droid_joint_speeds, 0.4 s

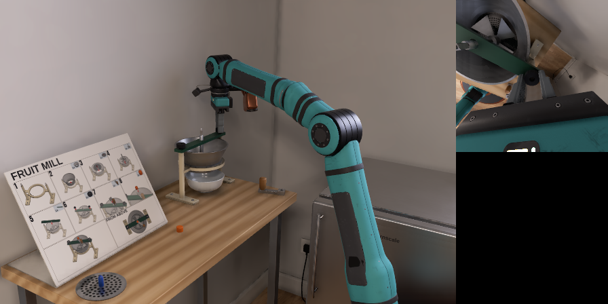R joints 44 17 66 0 97 115, 604 -527 203, 0 0 -100, 35 -94 0, 28. Camera 319 1207 689, 14 -94 -31, -99 -15 1

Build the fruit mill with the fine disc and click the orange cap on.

[0.00, 0.00, 0.00, 0.00, 0.00, -0.01, 0.59]
